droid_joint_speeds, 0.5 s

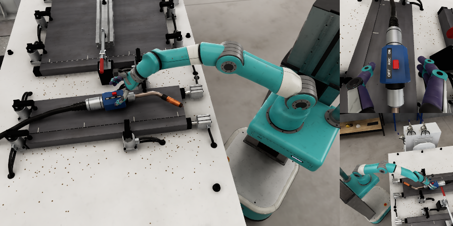R joints 64 59 52 22 31 33, 410 -589 119, 51 -52 -68, -63 -77 11, 84, tips 0 -50 122, 10 49 123, -10 49 123. Torso joints 470. Camera 820 2 969, -45 -35 -82, -60 80 -1

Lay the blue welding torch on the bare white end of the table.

[0.00, 0.14, 0.10, 0.36, -0.23, -0.27, 0.20, 0.000, 0.000, 0.000, 0.000, 0.000, 0.000, 0.000, 0.000, 0.000, 0.000]
